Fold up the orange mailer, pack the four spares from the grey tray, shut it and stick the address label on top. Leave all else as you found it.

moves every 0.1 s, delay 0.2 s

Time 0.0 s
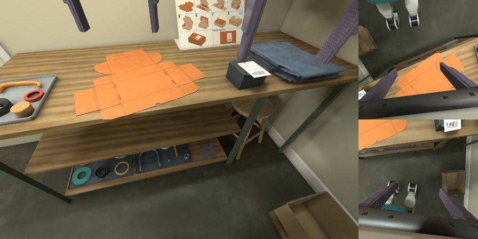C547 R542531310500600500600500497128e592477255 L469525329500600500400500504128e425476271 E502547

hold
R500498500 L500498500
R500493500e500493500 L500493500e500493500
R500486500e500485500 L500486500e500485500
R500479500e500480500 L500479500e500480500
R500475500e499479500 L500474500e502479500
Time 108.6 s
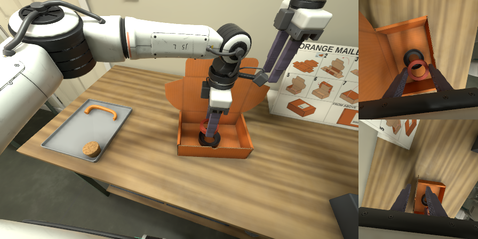C548 R567566347500600500494500400044e593518279 L527600324499600499487499401062e451525307 E509549

L536509496501496499500
L520517499
L507525501
L501531501
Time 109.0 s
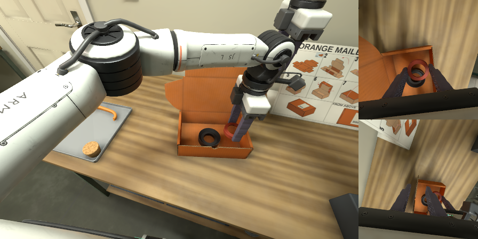C548 R567566347500600500494500400044e593518279 L545603322500600500494500400062e472529301 E509549

L500535500500500500500
L499531500
L499525500
L500518500
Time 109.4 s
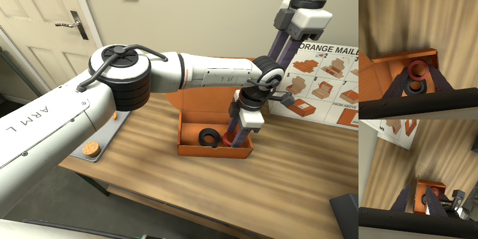C548 R567566347500600500494500400044e593518279 L546617322500600500494500400062e475536300 E509549

L500512500
L500506500
hold
hold
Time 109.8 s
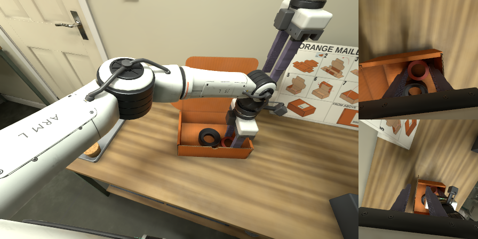C548 R567566347500600500494500400044e593518279 L546624322500600500494500400062e476541299 E509549

L500500500500500500510
L500500501500500500509
hold
hold
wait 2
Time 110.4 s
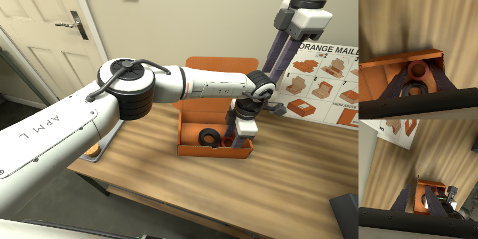C548 R567566347500600500494500400044e593518279 L546624322500600500494500400071e476541299 E509549

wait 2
L500496499
L500475500
L499453500
L491448499500501500500
L480457498500502501497e478468508
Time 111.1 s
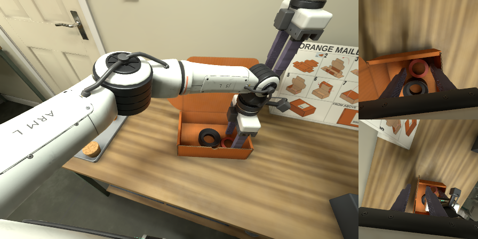C548 R567566347500600500494500400044e593518279 L546617322500600500494500400071e475539300 E509549

L461474498500505503500e464474512
L445488497500508504500e451482515
L436496496500509504500e443489514
L433498495500509504500
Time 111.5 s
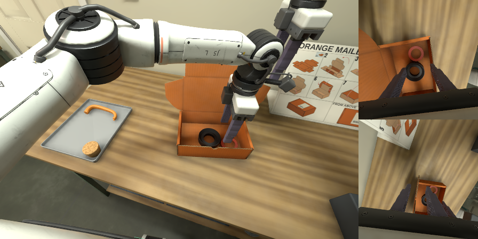C548 R567566347500600500494500400044e593518279 L534601321498600502488501401071e465525304 E509549

L432500495499509505500
L432500496499509505496
L432501495500510505500
L431501495501511505500
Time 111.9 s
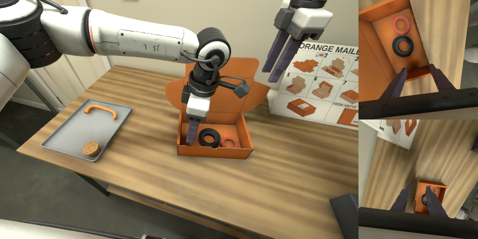C548 R567566347500600500494500400044e593518279 L505600320493600503475501403064e439521308 E509549

L431503496501512506500e445496486
L432506497502514506500e448499482
L432510497503517507500e448502478
L432512497504519508500e447504473
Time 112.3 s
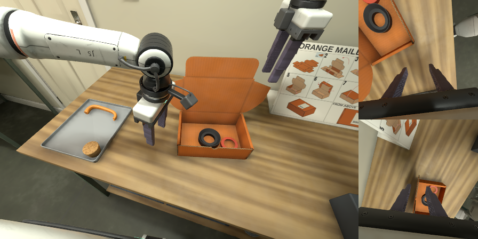C548 R567566347500600500494500400044e593519279 L476600318487599507459501409064e414519304 E509549

L434512498504520508500
L437512498504519507500
L442511498503516506500
L449510498503513505500
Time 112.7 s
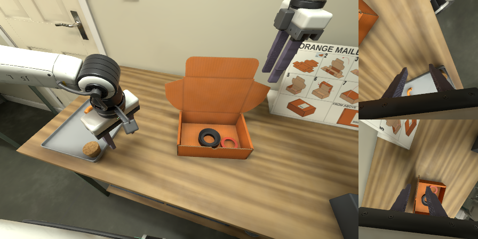C548 R567566347500600500494500400044e593518279 L447605317482597518434502424064e391521292 E509549

L457508498502510504500
L463507498502506503500
L472505499501504502500
L481504499
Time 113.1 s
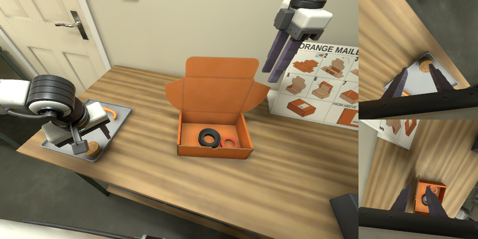C548 R567566347500600500494500400044e593518279 L426609316480595526422501438064e372528274 E509549

L490502500500501501500
hold
hold
hold
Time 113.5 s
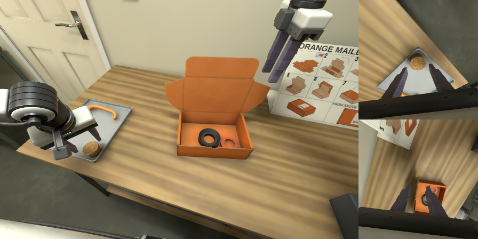C548 R567566347500600500494500400044e593518279 L419610316480594527420500440064e367532264 E509549

L500513499
L501525498
L501527499
L501521500501501500500
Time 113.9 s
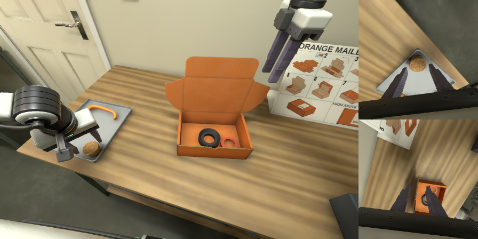C548 R567566347500600500494500400044e593518279 L419614315480594527420500440064e367533265 E509549

L500512499
hold
L499506499499500499494
hold
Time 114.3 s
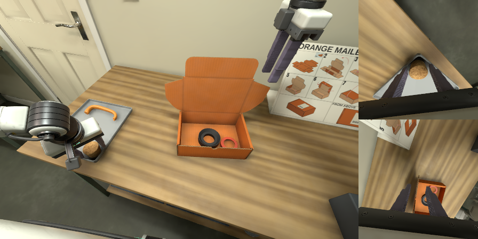C548 R567566347500600501494501400044e593519280 L419620316479594529419500441064e368534267 E509549

hold
hold
L501506500500500499494
hold
